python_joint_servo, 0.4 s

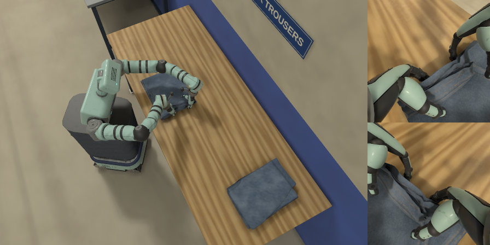R joints 125 38 -97 101 112 -70 168, 517 74 51, -13 65 -75, 57 -57 -59, 64, tips 13 1 105, 18 78 106, 4 78 105. L joints 96 38 -54 56 140 -129 40, 599 130 50, -59 28 -75, -42 70 58, 65, tips 12 -1 105, 18 -78 105, 4 -78 106. Torso joints 112. Base. Camera 769 -842 1710, -8 44 -90, 99 13 -3
right.servo_j([2.182, 0.664, -1.686, 1.767, 1.952, -1.220, 2.928])
right.gripper.move(0.064)
right.move_thumb(0.013, 0.001, 0.105)
right.move_index(0.018, 0.078, 0.106)
right.move_middle(0.004, 0.078, 0.105)
left.servo_j([1.678, 0.662, -0.950, 0.981, 2.443, -2.251, 0.692])
left.gripper.move(0.065)
left.move_thumb(0.012, -0.001, 0.105)
left.move_index(0.018, -0.078, 0.105)
left.move_middle(0.004, -0.078, 0.106)
torso.move(0.112)
base.move(0.000, 0.000, 0.000)

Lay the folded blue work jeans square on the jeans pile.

right.servo_j([2.192, 0.666, -1.681, 1.768, 1.967, -1.228, 2.927])
right.gripper.move(0.063)
right.move_thumb(0.013, 0.001, 0.104)
right.move_index(0.018, 0.076, 0.105)
right.move_middle(0.003, 0.076, 0.105)
left.servo_j([1.692, 0.665, -0.960, 0.978, 2.463, -2.268, 0.707])
left.gripper.move(0.064)
left.move_thumb(0.013, 0.000, 0.104)
left.move_index(0.018, -0.076, 0.106)
